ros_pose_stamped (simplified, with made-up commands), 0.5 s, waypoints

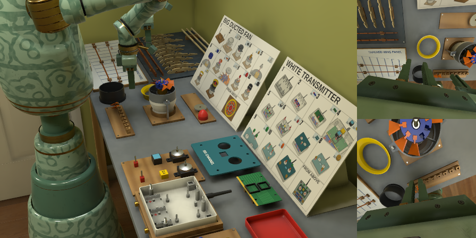R 283 -18 115, 0 -1 -100, -23 -97 1, 10. L 392 151 195, 0 -1 -100, -24 -97 1, 28. Base. Camera 1 -1579 859, 24 84 -49, 95 -29 -3
right_pose: {position: {x: 0.2826, y: -0.0177, z: 0.1150}, orientation: {x: 0.993, y: -0.116, z: 0.000, w: 0.007}}
right_gripper: {position: 0.0104}
left_pose: {position: {x: 0.3920, y: 0.1505, z: 0.1954}, orientation: {x: 0.993, y: -0.119, z: 0.002, w: 0.003}}
left_gripper: {position: 0.0285}
base: {forward: 0.0000, left: 0.0000, turn_left: 0.000}

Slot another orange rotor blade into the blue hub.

right_pose: {position: {x: 0.2323, y: 0.0064, z: 0.0481}, orientation: {x: 1.000, y: -0.002, z: -0.003, w: 0.006}}
left_pose: {position: {x: 0.3919, y: 0.1503, z: 0.1954}, orientation: {x: 0.993, y: -0.119, z: 0.002, w: 0.003}}
